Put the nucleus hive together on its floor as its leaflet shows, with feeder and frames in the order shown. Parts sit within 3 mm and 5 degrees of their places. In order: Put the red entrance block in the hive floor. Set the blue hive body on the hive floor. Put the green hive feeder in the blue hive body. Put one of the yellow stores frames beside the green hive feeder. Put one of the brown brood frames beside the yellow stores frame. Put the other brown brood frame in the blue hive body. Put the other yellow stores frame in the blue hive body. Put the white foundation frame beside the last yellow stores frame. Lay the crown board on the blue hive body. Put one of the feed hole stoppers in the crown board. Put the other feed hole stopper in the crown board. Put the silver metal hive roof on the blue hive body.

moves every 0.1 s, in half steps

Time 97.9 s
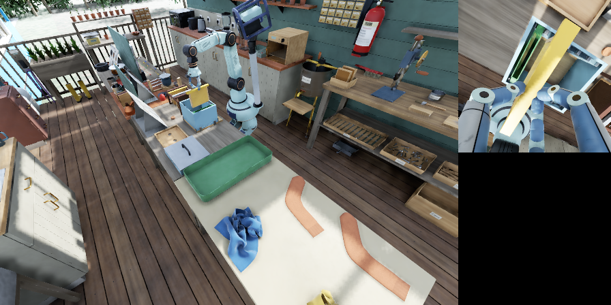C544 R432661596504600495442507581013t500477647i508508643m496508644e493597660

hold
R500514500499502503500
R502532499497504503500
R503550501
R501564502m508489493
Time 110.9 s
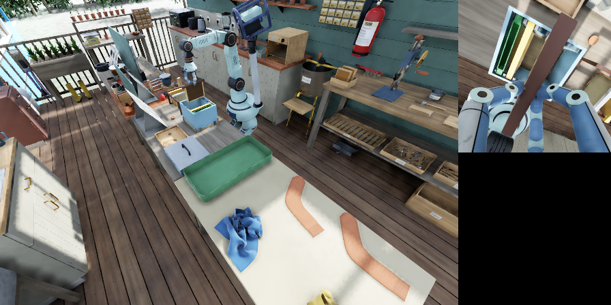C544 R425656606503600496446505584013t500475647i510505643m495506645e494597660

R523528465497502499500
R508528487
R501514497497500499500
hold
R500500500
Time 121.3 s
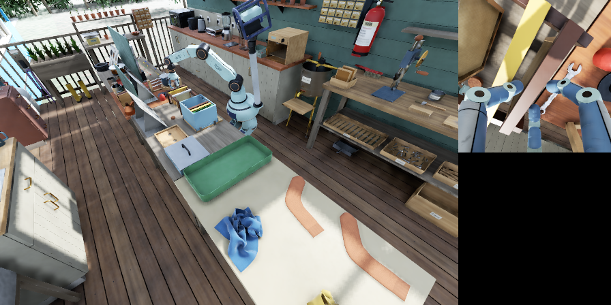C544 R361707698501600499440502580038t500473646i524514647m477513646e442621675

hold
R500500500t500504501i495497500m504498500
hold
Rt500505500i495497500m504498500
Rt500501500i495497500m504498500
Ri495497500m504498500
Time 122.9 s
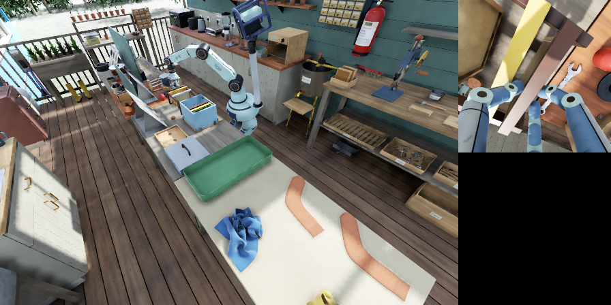C544 R361707698501600499440502580022t500474647i508507648m482510647e442621675

Rt500510496i490492492m510494495
Rt500514494i485489488m516491492
Rt500515494i486488489m514492492
Rt500515494i489487491m508495495
Ri490488492m509494495
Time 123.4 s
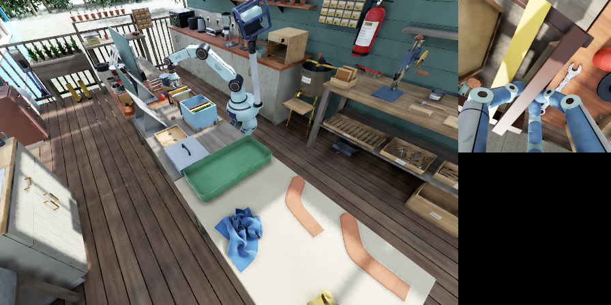C544 R361707698501600499440502580012t500476647i502507645m490506643e442621675

hold
Ri491487492
hold
R500496500
R498476501497496499500
R499454503495490497500
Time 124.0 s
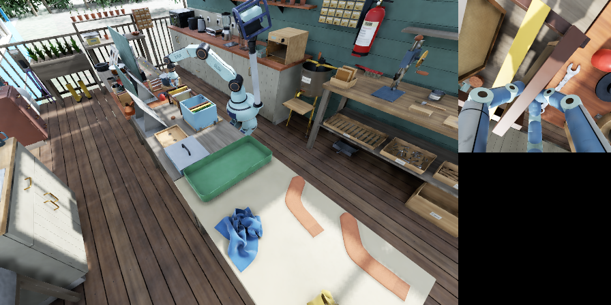C544 R361703698502600498438503579012t500476647i503507645m491506643e442621676

R497430503494488496500
R497412503494488496500
R498402501
R500398500497498499500i492486492
R503394501
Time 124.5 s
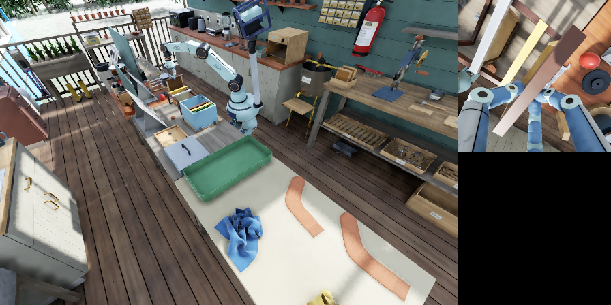C544 R361678698504600494433507574012t500476647i503506645m491506643e442621678

R504398499
R512404484
R524416465
R540442441
R553470422
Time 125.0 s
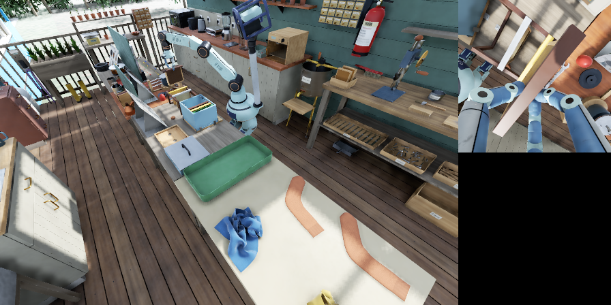C544 R367657689504600494434507574012t500476647i503506645m491506643e445618676

R559490416
R561496413i493486493m508494494
R559498414
R559498414
R561496413
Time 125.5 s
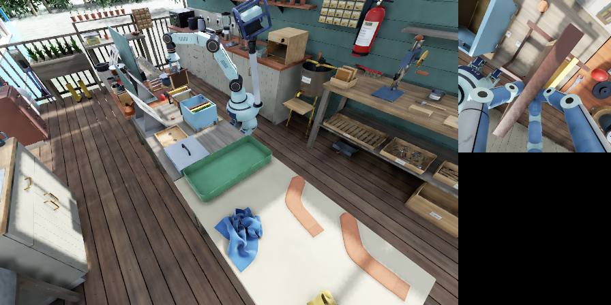C544 R383657665504600495433506574012t500475647i504506645m491506643e465605664

R559496416
R559498416
R559498414
R559496414
R559496416
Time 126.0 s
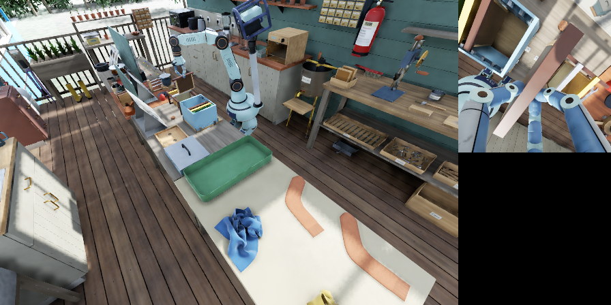C544 R397656644504600495433506574012t500475647i504506645m492506643e481600659

R559498416
R559498416497502499500
R559498414i493485493m507494495
R557498415
R553502422
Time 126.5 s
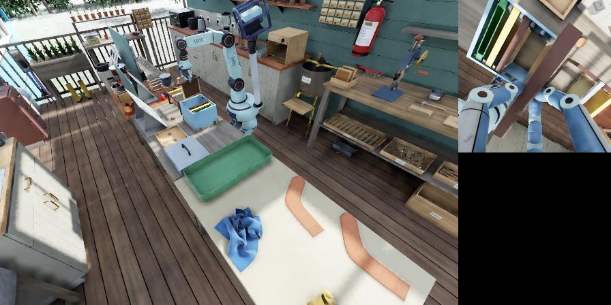C544 R414656618503600495434506575012t500475647i504506646m492506643e491597659

R548510432
R530522455
R512528479
R502520493
hold
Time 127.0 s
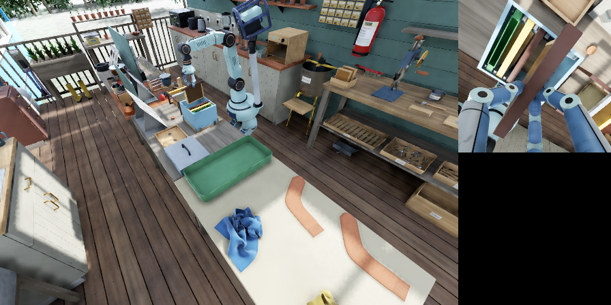C544 R419661610504600495434506575012t500475647i504506646m492505643e492597659

R500500500499500498500t500516493i494485493m506494496
hold
hold
R501510502497504503500
R501524504494510506500
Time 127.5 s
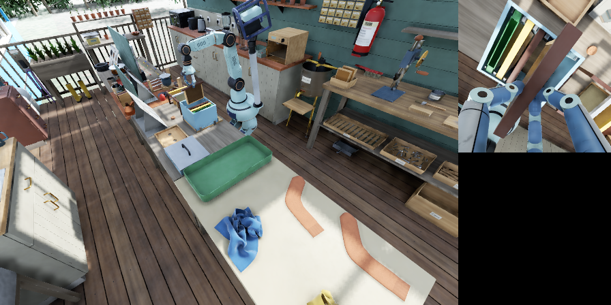C544 R419663610503600493436507576012t500475647i504506646m492505643e492597659

R501546502
R500566500
R497576499
R500578500
R501576502
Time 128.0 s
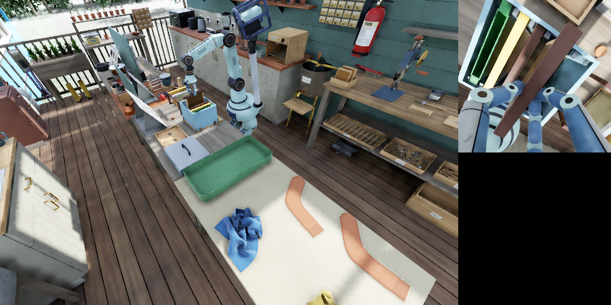C544 R419681610502600492437507577012t500475647i504506646m492505643e492597659

R500572500
R500560500m505493496
R500544500
R500524500
hold
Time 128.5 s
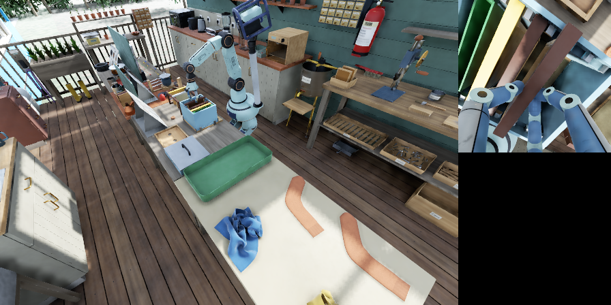C544 R419694610501600492437507577012t500475647i504505646m491505643e488598657

hold
hold
R500504500497500503500
R501508497496500506500
R501512497497500505500
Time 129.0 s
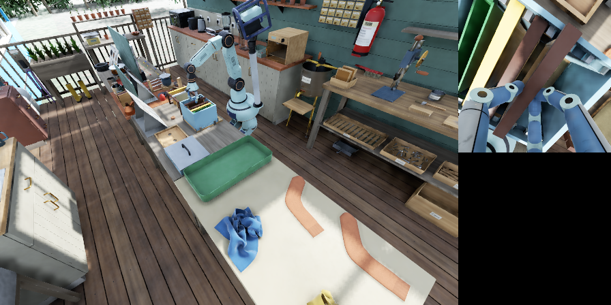C544 R419695610499599490437507577012t500475647i504505646m491505643e489598658

R499512498
R501508502
R503502503
R506500504
R506502504
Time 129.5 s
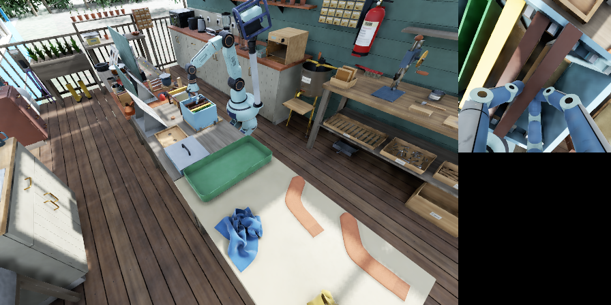C544 R420697610498599490437507577012t500475647i504505646m491505643e490598658

R503504501501500497500
R499504498
R497506497501500497500i494486493m504493496
R497510499
R497512499
